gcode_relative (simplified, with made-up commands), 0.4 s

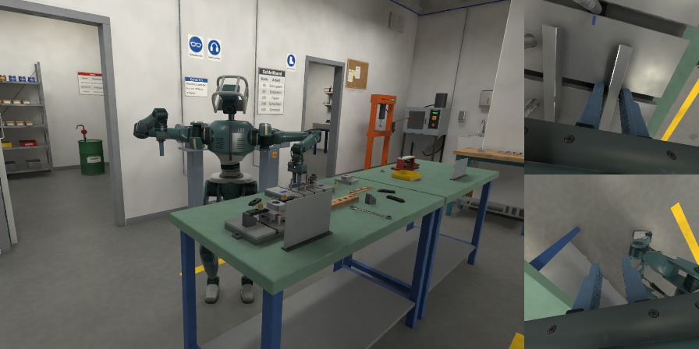R 317 -362 223, 0 0 -100, -97 -24 0, 26. L 277 392 49, -1 1 -100, -79 -62 0, 22. Base. Camera 1966 80 502, -97 6 -23, 6 100 3

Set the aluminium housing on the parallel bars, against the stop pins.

T2 G91 G1 X-0.5 Y0.9 Z13.9 A0.0 B0.0 C0.0 S26.2
